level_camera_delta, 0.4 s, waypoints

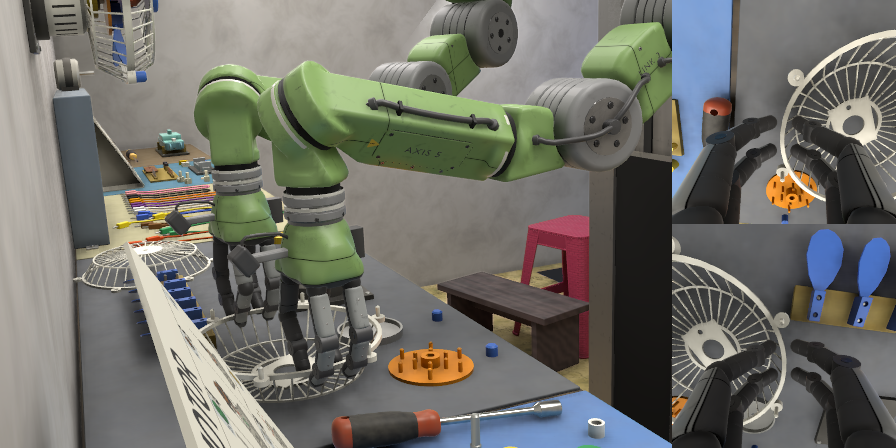R -129 308 921, 0 100 -1, -46 0 89, 15, tips 18 -16 147, 18 15 147, -18 15 147, -18 -15 147. L -31 308 733, 0 100 0, -46 0 89, 16, tips 18 16 147, 18 -16 146, -18 -16 146, -18 16 146. Base. Camera 355, -1 22 98, 100 7 0

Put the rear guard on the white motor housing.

R500500500500500500485t500508500i500491500m500491500r500509500 L500500500500501499486t500492500i500508500m500508500r500492500 B500500500
